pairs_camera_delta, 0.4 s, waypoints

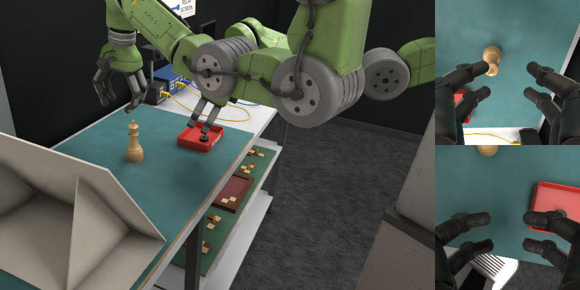R -48 -51 943, -44 74 51, 19 -48 86, 34, tips 18 -25 131, 18 25 131, -18 25 131, -18 -25 130. L -238 -106 892, -17 82 54, -94 -30 16, 44, tips 19 30 147, 18 -30 146, -18 -30 147, -18 30 147. Base. Camera 1352, 7 -86 -50

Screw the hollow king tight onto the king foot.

R: position x=+0 y=+0 z=+0 grip=+1 thumb thumb_x=+0 thumb_y=+0 thumb_z=+0 index index_x=+0 index_y=+0 index_z=-1 middle middle_x=+0 middle_y=+1 middle_z=+0 ring ring_x=+0 ring_y=+0 ring_z=+0 | L: position x=-63 y=+6 z=-23 rotation rx=+11.0 ry=-17.7 rz=-0.1 grip=+1 thumb thumb_x=+0 thumb_y=+0 thumb_z=+0 index index_x=+0 index_y=+0 index_z=+0 middle middle_x=+0 middle_y=-1 middle_z=+0 ring ring_x=+0 ring_y=+0 ring_z=+0 | base forward=+0 left=+0 turn_left=+0.0
